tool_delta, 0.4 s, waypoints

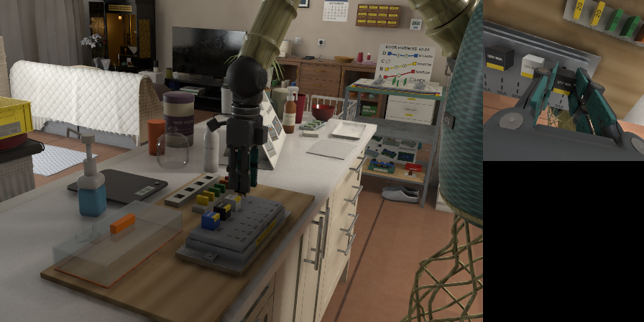R 18 364 935, 1 100 0, 42 0 91, 27. Base. Camera 472, 1 32 95, 100 -4 0

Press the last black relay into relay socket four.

R500499504500500500473 B500500500
